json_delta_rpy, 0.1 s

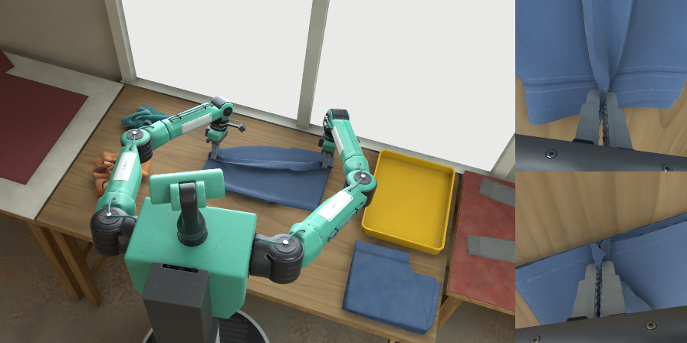R 692 -360 32, -34 7 -94, -92 16 34, 4. L 654 77 35, -41 7 -91, -89 17 42, 5. Base. Camera -662 -251 1780, 59 7 -81, 16 -99 3

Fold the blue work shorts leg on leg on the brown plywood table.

{"right": {"position": {"x": 1.3, "y": -0.6, "z": -0.5}, "rotation": {"roll": 0.1, "pitch": -0.5, "yaw": 0.0}, "grip": 0.17}, "left": {"position": {"x": 1.9, "y": -0.4, "z": -0.3}, "grip": 0.18}}
